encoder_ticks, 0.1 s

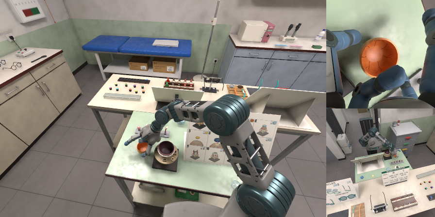R joints 37 -86 40 93 -26 29 48, 409 355 50, -14 43 -89, 95 30 0, 89, tips 0 -54 157, 93 0 158, 0 54 158, 24 0 99. Torso joints 577. Base. Camera 21 177 733, 71 12 -69, 17 -99 0
2471,1066,2501,3110,1748,2379,2595,89,0,-54,157,93,0,158,0,54,158,24,0,99,577,0,0,2048

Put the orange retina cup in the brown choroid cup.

2472,1066,2501,3110,1749,2379,2595,83,0,-48,157,93,0,158,0,49,158,24,0,99,577,0,0,2048
